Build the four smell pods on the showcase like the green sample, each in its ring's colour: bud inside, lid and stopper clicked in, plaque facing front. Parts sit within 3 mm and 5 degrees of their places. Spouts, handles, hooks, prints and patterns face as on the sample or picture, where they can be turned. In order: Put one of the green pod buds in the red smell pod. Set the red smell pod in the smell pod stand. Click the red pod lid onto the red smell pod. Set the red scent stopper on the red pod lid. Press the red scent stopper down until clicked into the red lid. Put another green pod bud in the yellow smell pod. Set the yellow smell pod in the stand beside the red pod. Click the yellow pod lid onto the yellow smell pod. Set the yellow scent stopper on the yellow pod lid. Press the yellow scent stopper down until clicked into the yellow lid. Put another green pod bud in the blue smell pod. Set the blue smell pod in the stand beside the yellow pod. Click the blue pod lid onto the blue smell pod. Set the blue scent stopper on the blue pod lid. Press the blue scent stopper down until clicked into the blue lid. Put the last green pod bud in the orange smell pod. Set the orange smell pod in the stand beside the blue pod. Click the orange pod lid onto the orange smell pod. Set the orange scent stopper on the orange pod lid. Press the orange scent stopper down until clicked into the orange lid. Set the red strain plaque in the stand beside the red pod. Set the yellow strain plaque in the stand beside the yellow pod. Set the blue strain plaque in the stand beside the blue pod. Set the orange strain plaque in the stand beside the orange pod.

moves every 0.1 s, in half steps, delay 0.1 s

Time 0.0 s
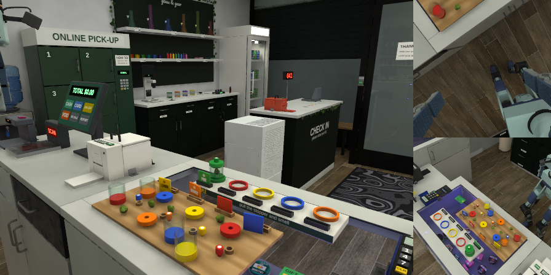C514 R397518390500600501551501414138e356451312

hold
B502499501
B506495504
B512490508
B518485511
B523480515
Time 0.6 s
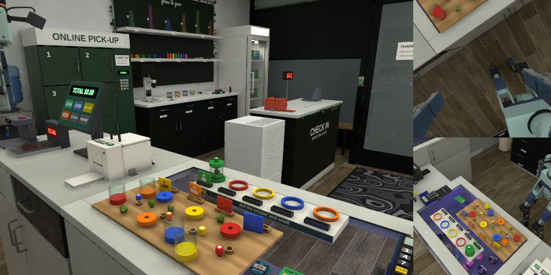C514 R400518391500600501552501415138e359451312

B529476518
B533473521
B536470523
B539468525
B543465527
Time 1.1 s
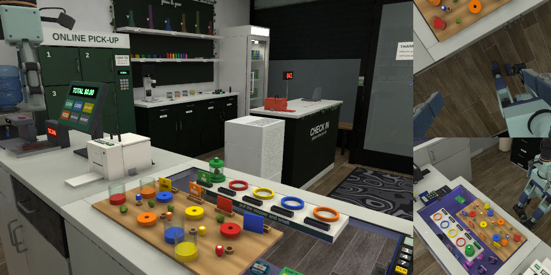C514 R417518392500600501560501420138e384451310

B544464528
B544465528
B543465527
B542466527
B541466526
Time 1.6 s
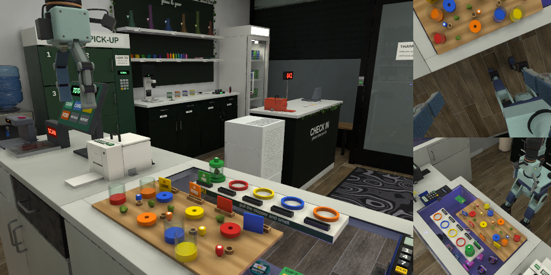C514 R437518396500600501568501426138e413451311

B537470524
B535472522
B531475520
B525478516
B520483513
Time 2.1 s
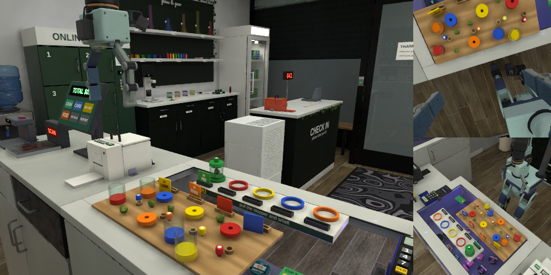C514 R452518401499600501573501432138e435451314

B514488509
B508493505
hold
hold
hold
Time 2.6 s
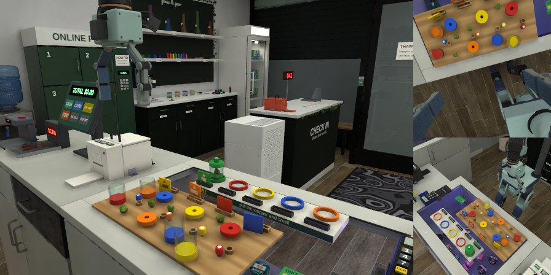C514 R455518402499600501574501433138e440451315

hold
hold
hold
R495516509500498500460
R491534518500494500460
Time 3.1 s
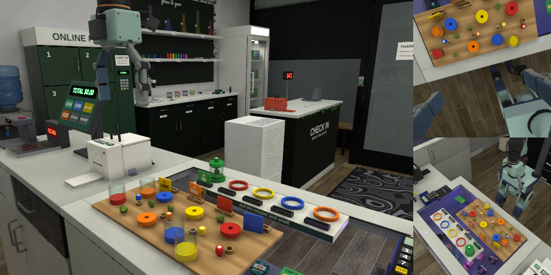C514 R455519402499600501575501434137e440451315

R486556531500490500460
R481574540500486500460
R476586544500484500460
R477590547500484500460
R476590548502484501460
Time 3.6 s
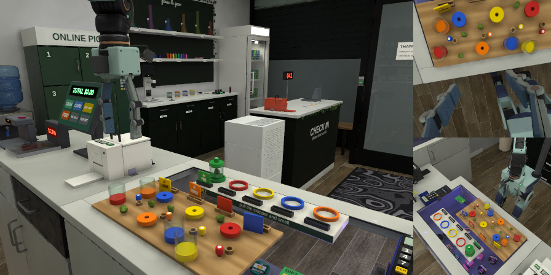C514 R450539413499600500582500443073e447454327

R476592548503482499462
R474592547503482499500
R474592547500484500500
R479596543500484500500
R483598536503482499500
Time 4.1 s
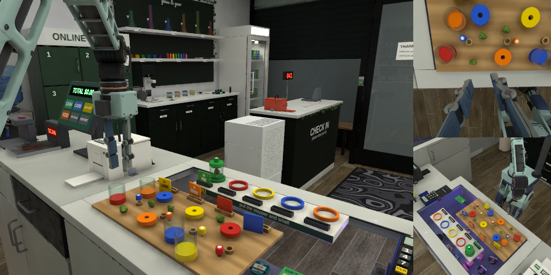C514 R443565426500600499590500457035e454463345

R489592522503484499500
R492586514502486501500
R498564508502490501500e516524528
R501540503502494501500e512514514
R501518498e506506506
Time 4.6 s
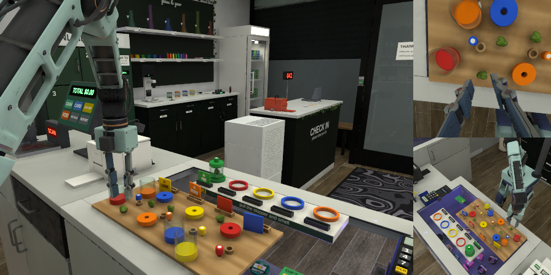C514 R441585430500600500595500467035e458471355

Re502502501
hold
hold
R502510501
R502520501
R502528501
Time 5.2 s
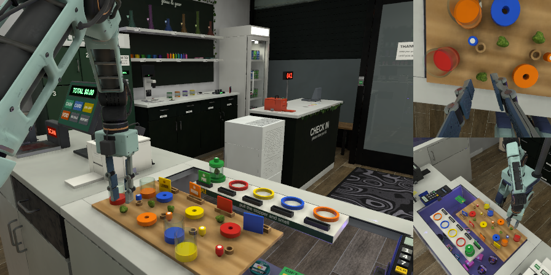C514 R441587430500600500595500468035e458471356

R500532500501502498500
R500528500
R500518500
R500508500
hold
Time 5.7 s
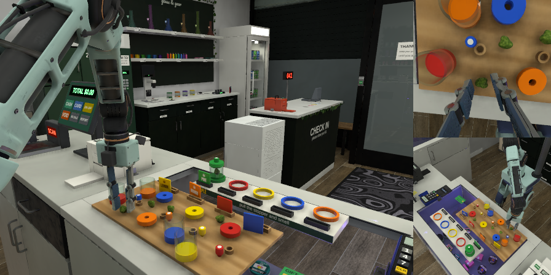C514 R442594430500600500594500467035e458474359

hold
R500500500500500500488
hold
hold
hold
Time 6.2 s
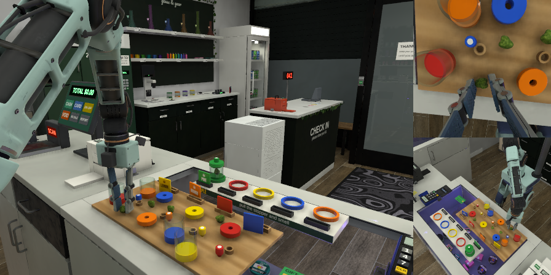C514 R442594430500600500594500467023e458474359

hold
hold
R500488500
R500474500
R498454503
R493442512
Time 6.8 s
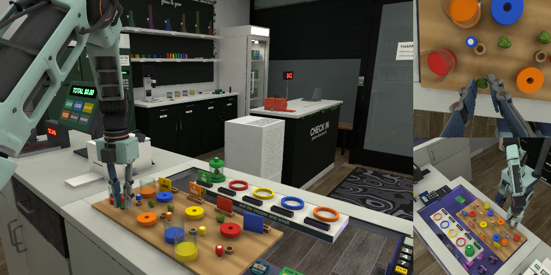C514 R441588430500600500594500467023e457472357

R484438535
R473444556
R464466567
R464486567
R473500552500502500500
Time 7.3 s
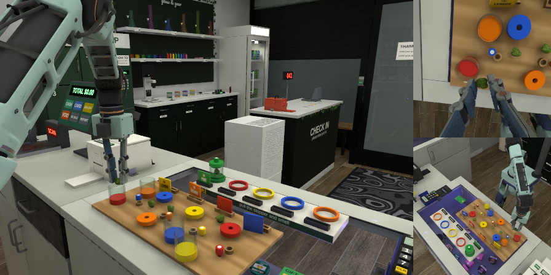C514 R434576444500600500594500467023e453476363

R484504530
R493502515
hold
R500500500
hold
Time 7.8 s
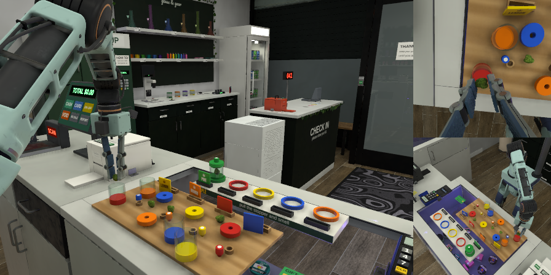C514 R432577448500600500594500466023e451479367

hold
R498506499
R497514498
R496520500
R497520501
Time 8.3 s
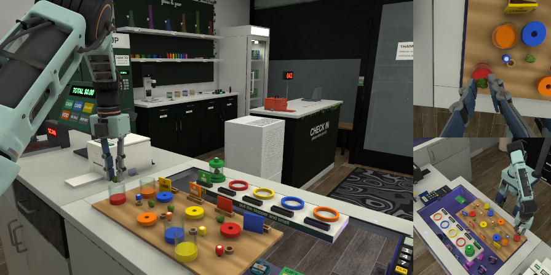C514 R431579448500600500594500466023e451479367

R500516500
R500512500
R500506500
R500502500500500500508
hold
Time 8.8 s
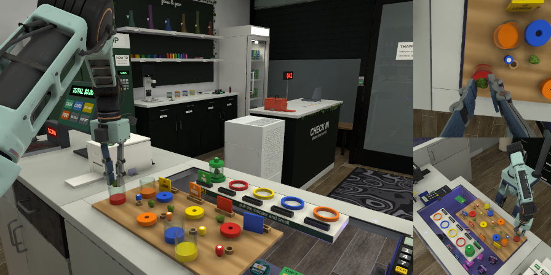C514 R431582448500600500594500466023e451481368

hold
hold
hold
R500494500507500497500e504490489
R500488500515500495535e501474475
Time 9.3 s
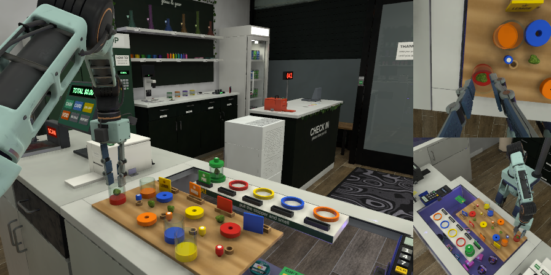C514 R431582448501600502594500466031e452480367

R500484496523500493500
R500486496527498490500
R499488495528498489500
R499488495527500490500
R499492495516500496500
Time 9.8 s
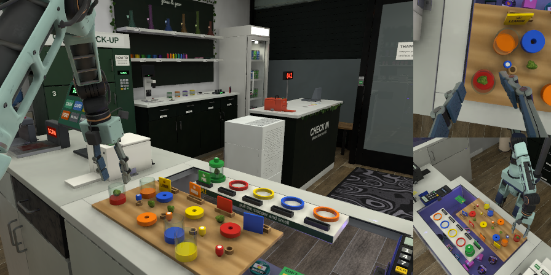C514 R431579447509597523594500467066e448470358

hold
hold
hold
R500512500
R501528503
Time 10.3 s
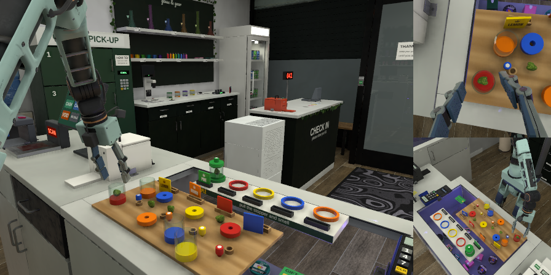C514 R431579447509596528594500467066e447467355

R501542503
R500546500
R501538498
R500526500
R500512500
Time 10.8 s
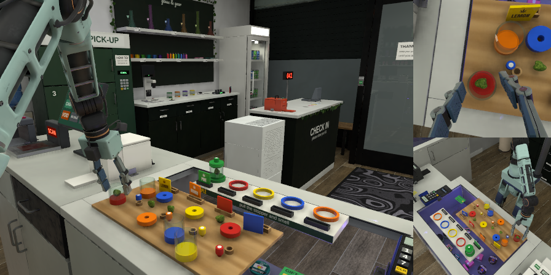C514 R431588447509596527594500467066e446471359

hold
hold
R500500500500500500477
hold
hold
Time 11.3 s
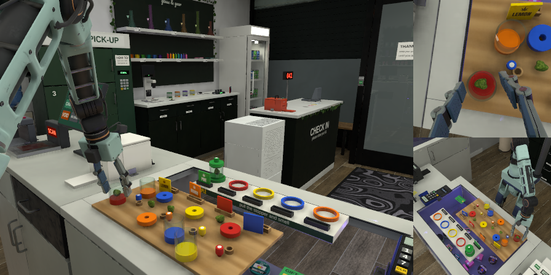C514 R431589447510596527594500467057e446471359

hold
hold
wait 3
R500486500
R502468501
R512446503500502500500
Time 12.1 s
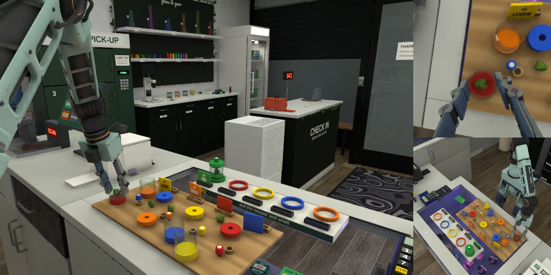C514 R431587447510596528594500467048e446470358

R529430506500504500500
R557432511498504499500
R584444516498504499500
R599468518500506500500
R607484520500506500500
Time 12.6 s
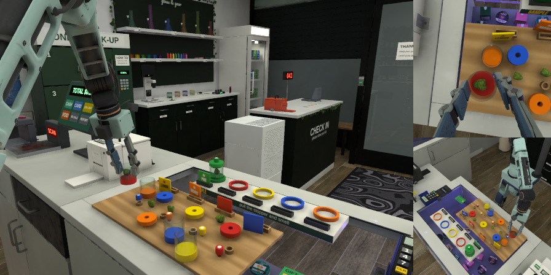C514 R446571450511596527593500464048e453467352

R609494521501506498500
R609498521501506498500
R610498519501506498500e549524508
R610498519501506498500
R611498520500506500500
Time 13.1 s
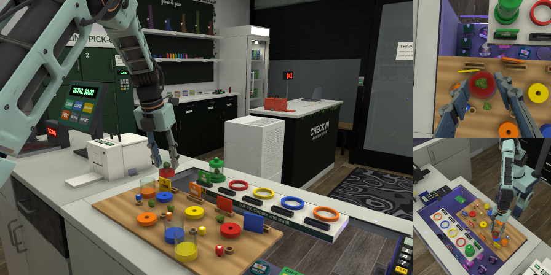C514 R472570455512596526591500459048e462472354

R610498522502506501500
R610498519503506499500
R611498518501506498500
R607502520501506498500
R606508522501506498500
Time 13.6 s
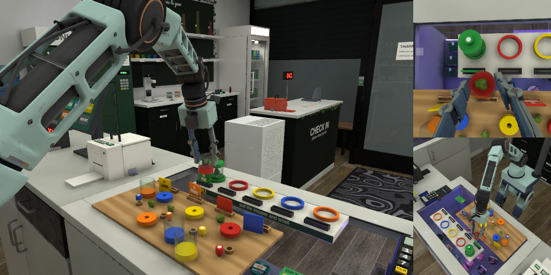C514 R505569460513596525589500454048e477485360

R601518519501506498500
R586530517501504498500
R554534511501504498500
R525532506
R506516501
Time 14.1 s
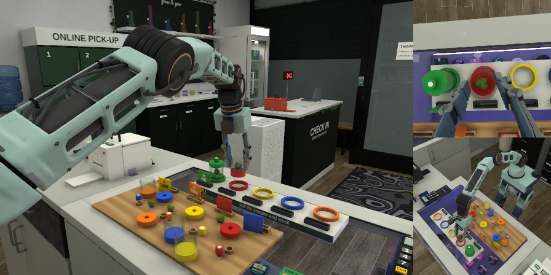C514 R527576464514596525587500450048e483500366

R500506500
hold
hold
hold
R496512502
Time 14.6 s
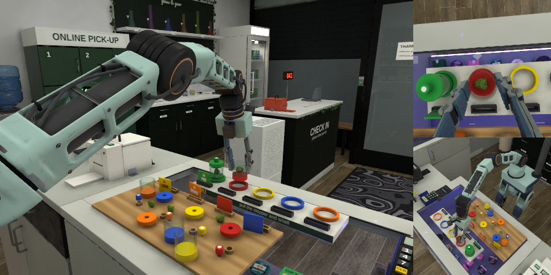C514 R527578465515596525587500450048e483500366

R493524503
R493530503
R497524501
R500520500
R500516500
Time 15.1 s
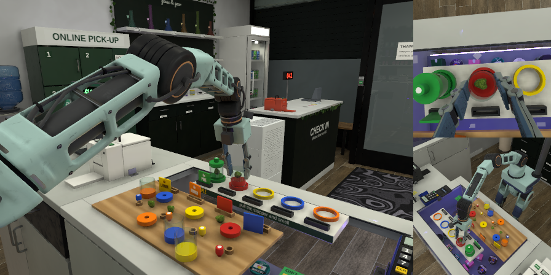C514 R526583465515596525587500450048e484501367

R500510500
hold
hold
R500502500500500500515
hold
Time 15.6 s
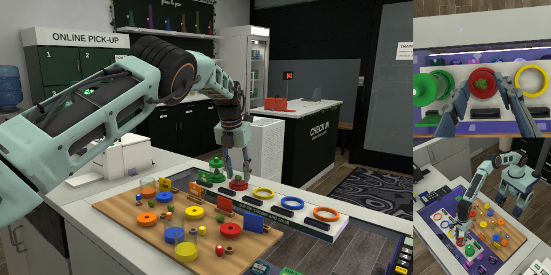C514 R526585465515596525587500450048e484502367

hold
hold
R500490500
R500476500
R498460499
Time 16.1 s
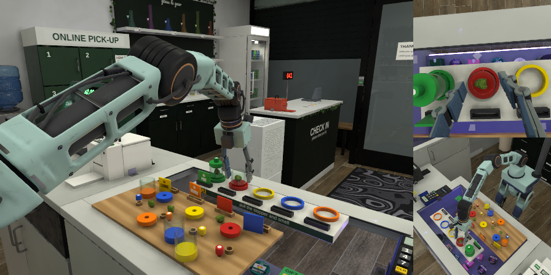C514 R526584465515596525587500450063e484501367

R499452497
R497454482
R492464451500498500500e508440449
R487478420500498500504
R482494403500498500500
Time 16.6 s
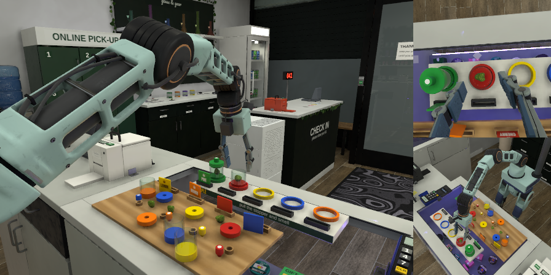C514 R525574460515596525587499450063e483493361

R479506399
R479514399499496502500
R481516400
R480516397
R479518396499498502500
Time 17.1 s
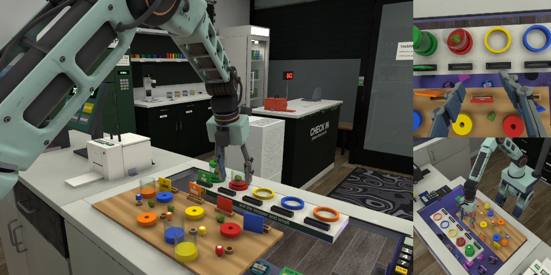C514 R520576431515595527588500452067e479470336

R479522399499496502500
R483528408
R486536419496498502500
R489538440
R494534468499498502500
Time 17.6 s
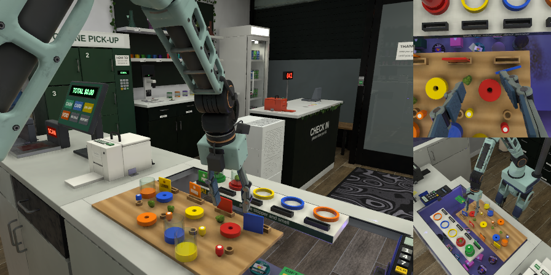C514 R516583406514595527589500454067e475463324

R497524489
R499512497
hold
hold
R502508501
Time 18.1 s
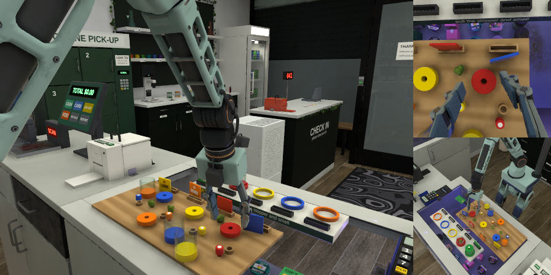C514 R515587404513596527589500455067e476464325

R505518503
R505526503
R501526503
R499522502
R500516500498500499500
